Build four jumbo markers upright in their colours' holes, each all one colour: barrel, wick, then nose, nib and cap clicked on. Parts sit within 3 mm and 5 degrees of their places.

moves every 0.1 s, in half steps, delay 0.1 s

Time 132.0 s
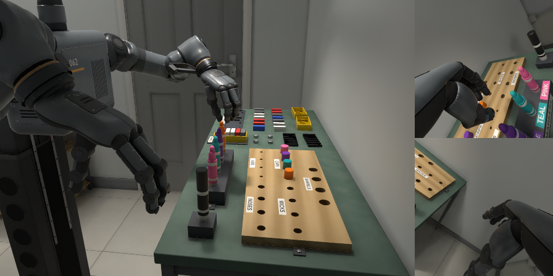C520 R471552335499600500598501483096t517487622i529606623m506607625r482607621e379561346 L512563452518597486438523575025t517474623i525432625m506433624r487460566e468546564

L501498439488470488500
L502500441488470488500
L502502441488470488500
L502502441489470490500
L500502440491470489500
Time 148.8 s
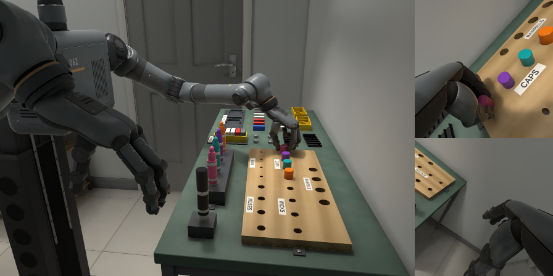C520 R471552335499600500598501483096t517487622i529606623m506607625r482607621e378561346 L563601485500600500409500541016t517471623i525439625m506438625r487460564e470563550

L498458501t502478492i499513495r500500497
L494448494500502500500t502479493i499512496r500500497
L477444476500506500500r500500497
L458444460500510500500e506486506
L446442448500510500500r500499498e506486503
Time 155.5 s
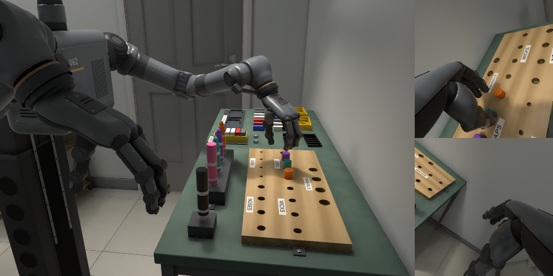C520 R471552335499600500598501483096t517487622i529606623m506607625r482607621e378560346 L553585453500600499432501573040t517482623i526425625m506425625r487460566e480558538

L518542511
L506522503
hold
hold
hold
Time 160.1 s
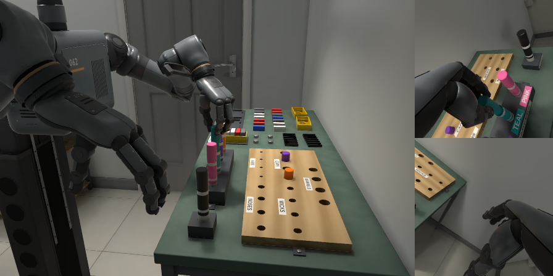C520 R471552335499600500598501483096t517487622i529606623m506607625r482607621e378561346 L506569443500600499431501573015t517471623i525439625m506438624r486457556e476560543

L500536500
L500532500
L499540503t504467486i498519492m500516492
L502540503504500502500t505463483i498521491m500517491
Lt506460480i498523490m500519490
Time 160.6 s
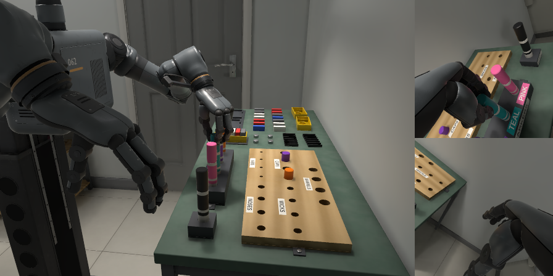C520 R470552335500600500598500483096t517487622i529606623m506607625r482607621e378561346 L505576442501600498432502573015t516471623i525440625m506439623r486457556e473563544

L501516502
L501504502m500519491
L501496502
L501492502
L501492502
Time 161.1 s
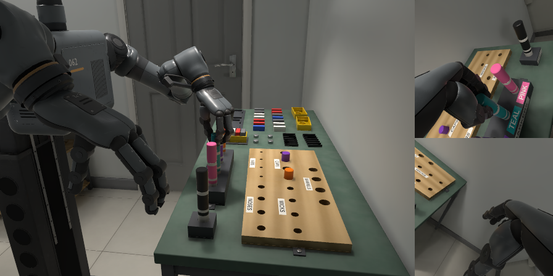C520 R471552335499600500598501483096t517487622i529606623m506607625r482607621e378561346 L506576442500600499432501573015t516470623i525440625m506439624r486457556e474563544

Lt505466485i498520492m500517492
Lt504471489i499517494m500514494
hold
L500500500
hold
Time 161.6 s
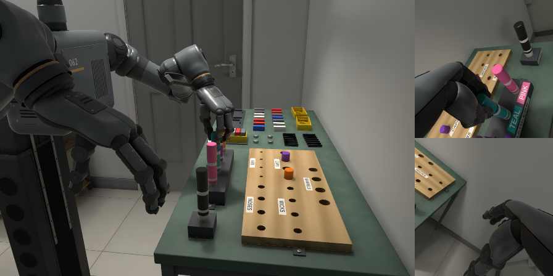C520 R471552335499600500598501483096t517487622i529606623m506607625r482607621e379561346 L506575443500600499431500573015t516471623i525440625m506439624r486457556e475562544

L500504500
L500514500
L500524500
L498530501t505468487i499517493m500515493
L499538503t506464484i498519491m500516492
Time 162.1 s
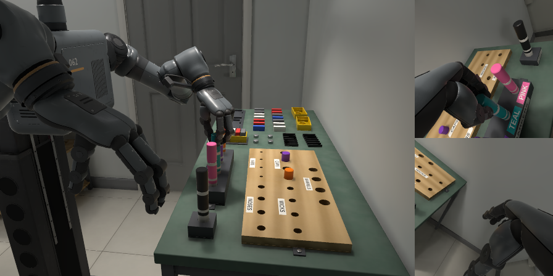C520 R471552335499600500598501483096t517487622i529606623m506607625r482607621e378560346 L506576442501600499432502573015t516471623i525440625m506439624r486457556e474563544

L502542503t506461481i498521490m500518491
Lt507459480i498522490m500519491
L502518503
L500504504
L501492502
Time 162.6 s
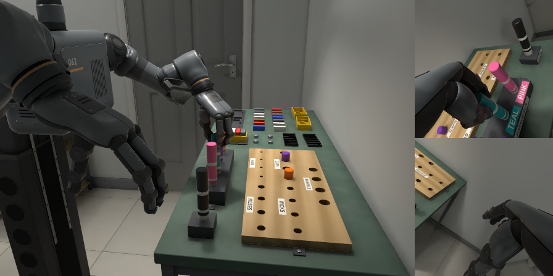C520 R471552335500600500598500483096t517487622i529606623m506607625r482607621e378561346 L506578442501600498432502573015t515471623i525441624m506439624r486457556e473564544

L501482502
Lt507462482i498520491m500518491
L498492501t506468487i499517493m500515493
Lt505470489i499516494m500514494
hold
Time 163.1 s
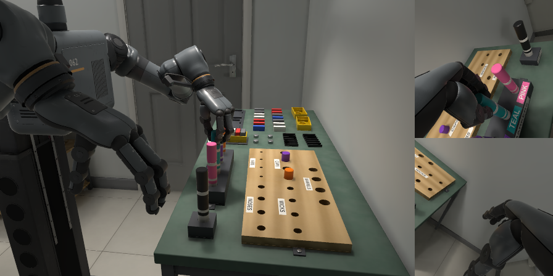C520 R471552335499600500598501483096t517487622i529606623m506607625r482607621e379561346 L506575443500600499431501573015t515471623i525440624m506439624r486457556e474563544

Lt504477493i499512496m500510496
L500508500t501492498i500504499m500504499
L500514500t500501500i500500499m500499500
L500510500i500499500
L500500500t500501500i500498500m500498500
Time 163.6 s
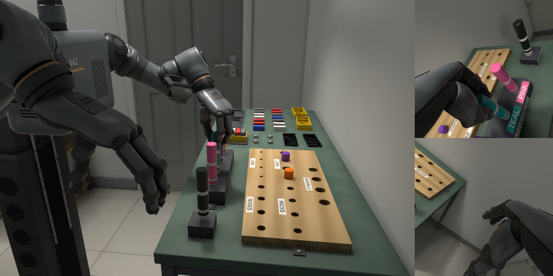C520 R471552335499600500598501483096t517487622i529606623m506607625r482607621e378561346 L506576442500600499432501573018t515473623i525439625m506438624r486457556e474563544

L498482501t500501499i500498500m500498500
L501462502t501504500i501494500m500494500r500501502
L507442505t501509500i501488500m500489500r500501505
L518434511t501507500m500491500r500501505e525466495
L544444523t501504500r500501505
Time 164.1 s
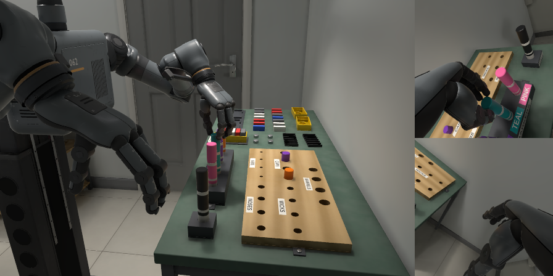C520 R471552335499600500598501483096t517487622i529606623m506607625r482607621e378561346 L506569443500600499431501573031t516478623i525432625m506431624r487458559e476560543

L572462537r500501505
L586490545t501500500r500501504
L590514547r500501503
L588534544
L582544542
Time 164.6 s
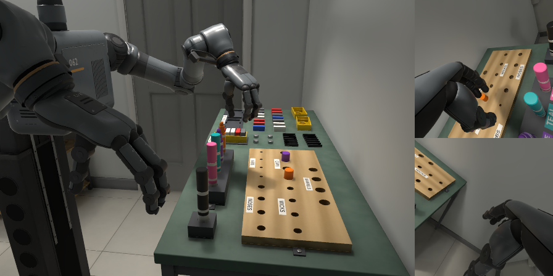C520 R471552335499600500598501483096t517487622i529606623m506607625r482607621e378561346 L525562453499600500432500573040t517482623i526425625m506426624r487459566e478554546

L580550541
L580556541
L577562541
L572566537
L563570533
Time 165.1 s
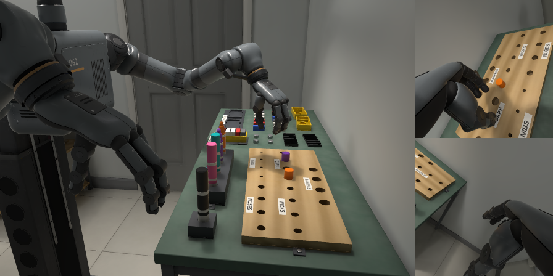C520 R471552335499600500598501483096t517487622i529606623m506607625r482607621e378561346 L548577464499600500432500573040t517482623i526425625m506426624r487460567e476556548

L554570529
L537560520
L519544509
L506524503
hold
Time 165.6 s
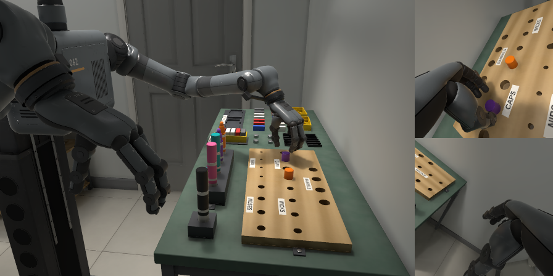C520 R471552335499600500598501483096t517487622i529606623m506607625r482607621e378561346 L560594470499600499432500573040t517482623i526425625m506426624r487460567e476559545

hold
L500498500
hold
hold
L500514500t500495500i500505500m500505500
L499528498
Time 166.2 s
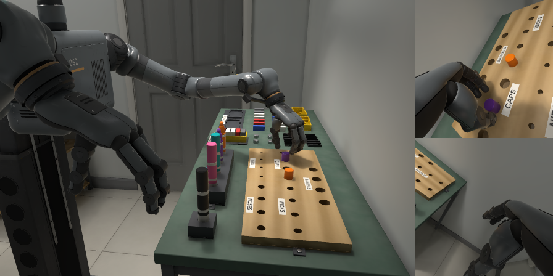C520 R471552335499600500598501483096t517487622i529606623m506607625r482607621e378561346 L561595470500600499432500573040t517482623i526426625m506426624r487460567e476559545

L499528498i500505500m500505500
L500520500t500497500i500505500m500505500
L500512500t500497500i500505500m500505500
L500504500t500497500i500505500m500505500
Lt500497500i500505500m500505500
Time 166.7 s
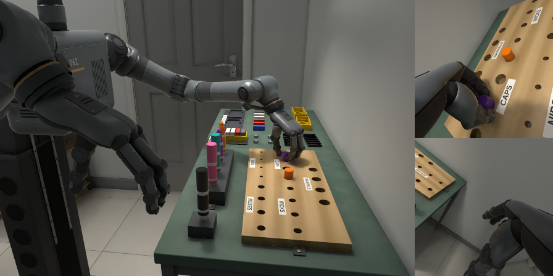C520 R471552335499600500598501483096t517487622i529606623m506607625r482607621e378561346 L560601470499600499432500573025t517475623i525434625m506435624r487460567e475561544

Lt500496500i500505500m500505500
Lt500496500i499505500m500501500
L500498500t500496499i500503499m500502499
L498490501t501484495i499508497m500508496r500500498
L498476501t503472490i499514494m500514493r500500497
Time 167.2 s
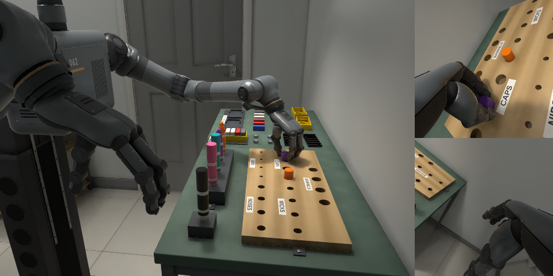C520 R471552335499600500598501483096t517487622i529606623m506607625r482607621e378561346 L560600470499600499432500573019t517473623i525438625m506438625r487460566e475561544

L500460500t503470488i499516494m500515493r500500497
L497450499503502501500i499516494r500500497
L487438498501508502500r500500497
L474428495500516500500t504471489r500500497
L453428491499520498500m500515493r500500497
